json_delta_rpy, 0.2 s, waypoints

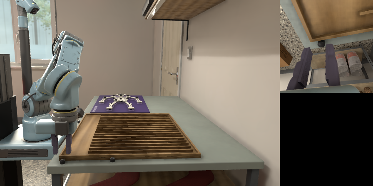R 333 -498 900, 0 0 -100, 100 0 0, 25. Base. Camera 495 -1087 1173, 8 98 -18, 100 -7 2

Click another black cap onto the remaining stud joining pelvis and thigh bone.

{"arm": {"position": {"x": -0.6, "y": -6.4, "z": -17.0}, "rotation": {"roll": -0.1, "pitch": 0.0, "yaw": 0.0}}}
